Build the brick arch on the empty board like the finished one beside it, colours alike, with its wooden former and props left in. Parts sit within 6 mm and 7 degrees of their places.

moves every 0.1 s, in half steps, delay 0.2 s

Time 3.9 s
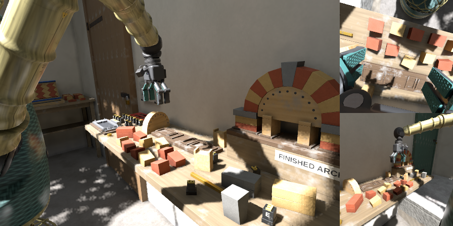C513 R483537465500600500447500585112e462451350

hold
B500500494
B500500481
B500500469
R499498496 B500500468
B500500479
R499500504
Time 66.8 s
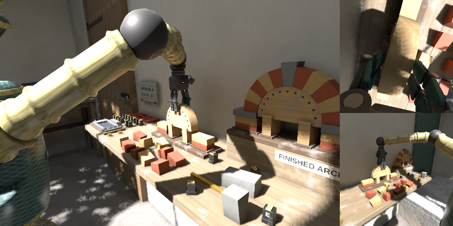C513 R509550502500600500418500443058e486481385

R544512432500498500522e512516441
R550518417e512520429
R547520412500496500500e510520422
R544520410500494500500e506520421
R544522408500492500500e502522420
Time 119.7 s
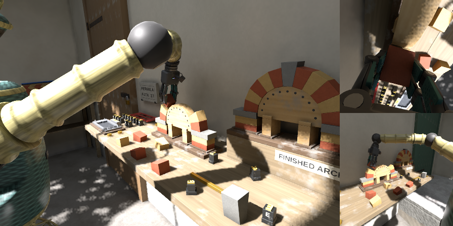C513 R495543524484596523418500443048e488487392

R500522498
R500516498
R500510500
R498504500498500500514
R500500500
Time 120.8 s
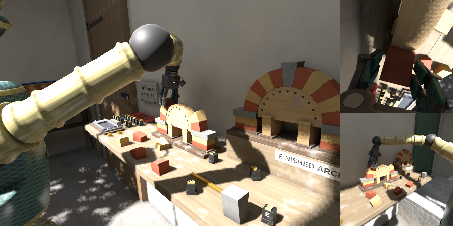C513 R495548524484596522418500442062e489489392

R488448489
R483454467500500500510
R471474438
R460496415e500490410
R454520405e504504402
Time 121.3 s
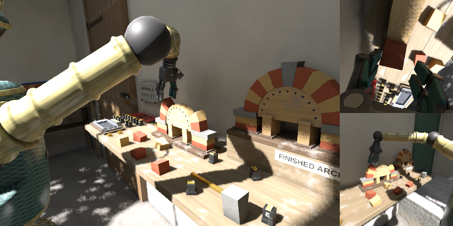C513 R491538517484596523418500442072e487483384

R454538407e503510406
R451552413500500502500e502514412
R451558419e502518420
R450564423e500520428
R451572427e499522434
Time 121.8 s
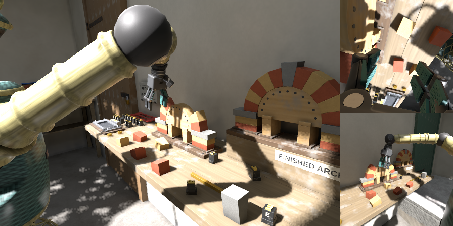C513 R478548492484596524418501442072e488486359

R451574429e500526438
R452574431e501528443
R458570435e498524446
R461564440e497526452
R472546452e498522463
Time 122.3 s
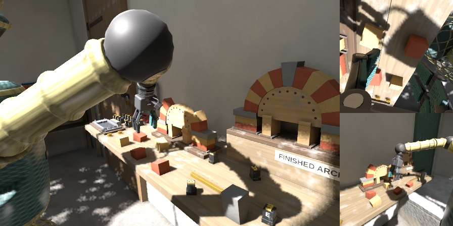C513 R465568473484596524418501442072e487492342

R483528467
R491514484
hold
hold
hold
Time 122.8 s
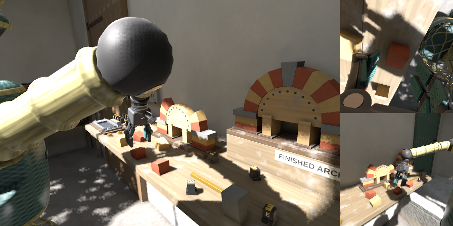C513 R460576465484596523418500442072e487496335

R497520505500500500489
R494544509
R494556509e513518522
R494556507e514522520
R495542505500502500500e511516515
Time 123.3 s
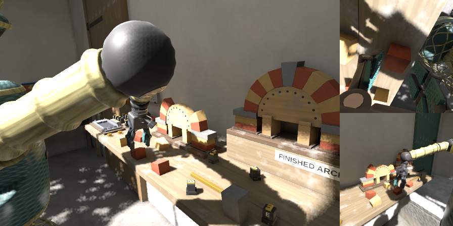C513 R460583466484596523418500442061e489498339

R497528503e506510510
R498514501
R498504500
hold
R500498500500500500475
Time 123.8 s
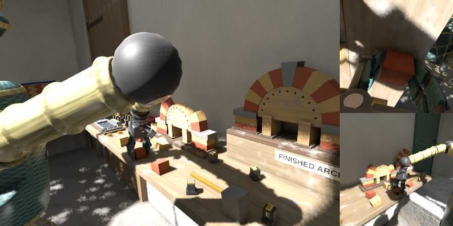C513 R459590467484596523418500443061e490500341

hold
hold
R500500502
hold
hold
